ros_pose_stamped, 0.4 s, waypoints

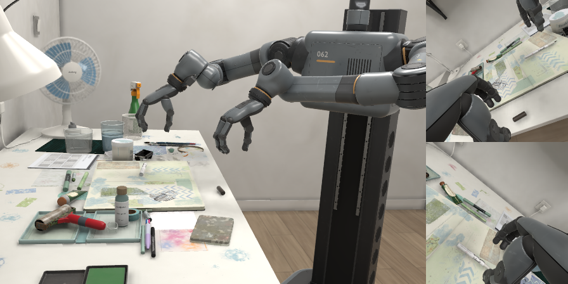R 469 -439 147, -1 -1 -100, 66 -75 1, 50, tips 17 13 123, 27 80 125, 6 80 125, -16 80 121. L 453 -160 134, 0 0 -100, -84 54 0, 50, tips 17 -13 123, 27 -80 124, 6 -80 125, -16 -80 121. Camera 1431 489 415, -78 -58 -23, -60 80 5
right_pose: {position: {x: 0.4694, y: -0.4390, z: 0.1473}, orientation: {x: 0.936, y: 0.352, z: -0.005, w: 0.005}}
right_gripper: {position: 0.0502}
right_thumb: {thumb_x: 0.0171, thumb_y: 0.0132, thumb_z: 0.1235}
right_index: {index_x: 0.0266, index_y: 0.0801, index_z: 0.1247}
right_middle: {middle_x: 0.0056, middle_y: 0.0797, middle_z: 0.1247}
right_ring: {ring_x: -0.0156, ring_y: 0.0803, ring_z: 0.1211}
left_pose: {position: {x: 0.4535, y: -0.1595, z: 0.1342}, orientation: {x: -0.480, y: 0.877, z: 0.002, w: 0.000}}
left_gripper: {position: 0.0502}
left_thumb: {thumb_x: 0.0165, thumb_y: -0.0132, thumb_z: 0.1233}
left_index: {index_x: 0.0266, index_y: -0.0800, index_z: 0.1243}
left_middle: {middle_x: 0.0056, middle_y: -0.0799, middle_z: 0.1245}
left_ring: {ring_x: -0.0155, ring_y: -0.0799, ring_z: 0.1206}

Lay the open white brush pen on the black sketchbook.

finished: true
